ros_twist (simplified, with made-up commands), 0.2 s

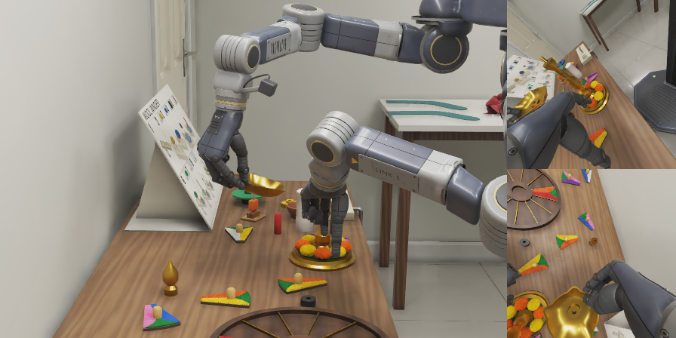R 544 -13 949, -39 -23 -89, 78 43 -46, 0, tips 16 38 125, 24 51 125, 5 49 125, -10 43 56, -22 42 51. L 391 107 867, 0 1 -100, 14 99 1, 96, tips 15 12 123, 24 -106 124, 6 -106 125, -10 -40 66, -22 -39 60. Base. Camera 716 1360 1330, -14 -96 -25, -99 14 0

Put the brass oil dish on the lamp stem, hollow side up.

right_twist: {linear: {x: -0.092, y: 0.014, z: 0.205}, angular: {x: -0.11, y: 0.22, z: 0.34}}
right_gripper: {position: 0.000}
right_thumb: {thumb_x: 0.000, thumb_y: 0.000, thumb_z: 0.000}
right_index: {index_x: 0.000, index_y: 0.000, index_z: 0.000}
right_middle: {middle_x: 0.000, middle_y: 0.000, middle_z: 0.000}
right_ring: {ring_x: 0.000, ring_y: 0.000, ring_z: 0.000}
right_little: {little_x: 0.000, little_y: 0.000, little_z: 0.000}
left_twist: {linear: {x: 0.000, y: 0.004, z: -0.003}, angular: {x: 0.00, y: 0.00, z: 0.00}}
left_gripper: {position: 0.096}
left_thumb: {thumb_x: 0.000, thumb_y: 0.000, thumb_z: 0.000}
left_index: {index_x: 0.000, index_y: 0.000, index_z: 0.000}
left_middle: {middle_x: 0.000, middle_y: 0.000, middle_z: 0.000}
left_ring: {ring_x: 0.000, ring_y: 0.000, ring_z: 0.000}
left_little: {little_x: 0.000, little_y: 0.000, little_z: 0.000}
cmd_vel: {linear: {x: 0.000, y: 0.000}, angular: {z: 0.00}}
